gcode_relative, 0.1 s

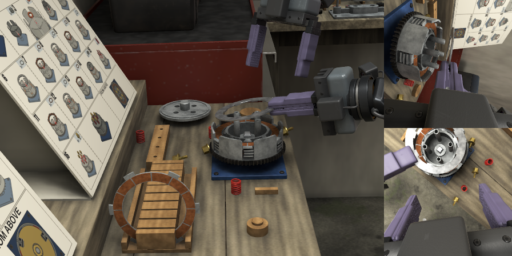R 384 -128 152, 22 26 -94, 77 -64 0, 94. L 390 -29 113, 90 -39 -21, 19 -8 98, 1. Base. Camera 472 873 468, 6 -92 -40, -100 -5 -5

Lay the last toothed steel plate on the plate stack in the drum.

T2 G91 G1 X0.0 Y0.0 Z0.0 A0.0 B0.0 C0.0 S0.2
